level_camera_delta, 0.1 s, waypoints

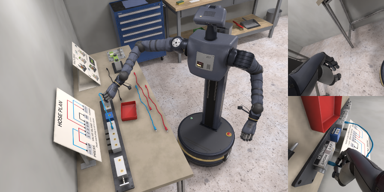R -432 1008 1159, -86 50 -1, 2 0 -100, 0, tips 17 39 107, 19 59 108, 6 44 75, -10 40 66, -22 39 60. L 533 1277 923, 0 100 0, 62 0 78, 15, tips 15 -32 124, 21 -62 125, 4 -62 126, -12 -63 122, -28 -65 109. Base. Camera 1936, -9 66 75, 99 13 0

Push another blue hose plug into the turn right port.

R500500500499500502501t501506496i501492496m500500498r500500498l500500499 L500500500500500500501t500501501i500500500m500500500r500500500l500500500 B500500500
